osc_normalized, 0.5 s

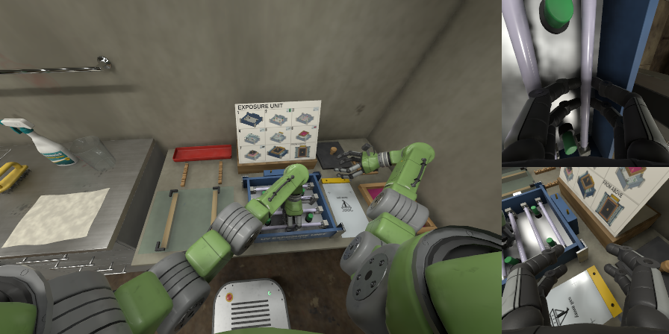R 564 -456 170, 38 66 -64, 86 -50 0, 62, tips 18 -39 146, 18 39 147, -18 39 147, -18 -39 147. L 354 -201 42, -42 0 -91, -91 0 42, 11, tips 19 14 146, 18 -13 144, -18 -13 145, -18 14 145. Base. Camera 109 -10 769, 63 -5 -78, -8 -100 0

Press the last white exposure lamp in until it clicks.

[0.000, 0.000, 0.000, 0.000, 0.000, 0.000, 0.01, 0.000, 0.000, 0.000, 0.000, 0.000, 0.000, 0.000, 0.000, 0.000, 0.000, 0.000, 0.000, -0.001, -0.001, 0.019, 0.000, 0.000, 0.000, 1.00, 0.002, -0.053, -0.025, 0.000, 0.058, -0.026, 0.000, 0.059, -0.025, 0.000, -0.061, -0.029, 0.000, 0.000, 0.000]
